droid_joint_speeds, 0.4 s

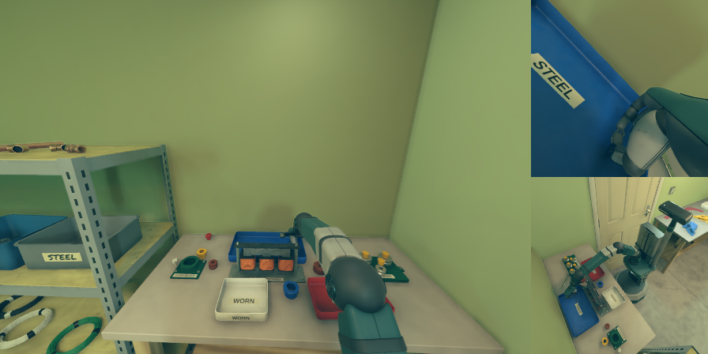R joints -5 40 66 35 0, 773 74 869, 2 0 -100, 100 8 2, 1, tips 18 35 106, 18 57 108, 6 45 63. Torso joints 423. Camera 34 177 1424, 96 4 -26, 4 -100 0

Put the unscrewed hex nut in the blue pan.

[0.00, 0.01, 0.01, -0.02, 0.00, 1.00, 0.000, -0.004, 0.002, -0.003, 0.006, 0.003, 0.000, 0.000, 0.000, 0.000]
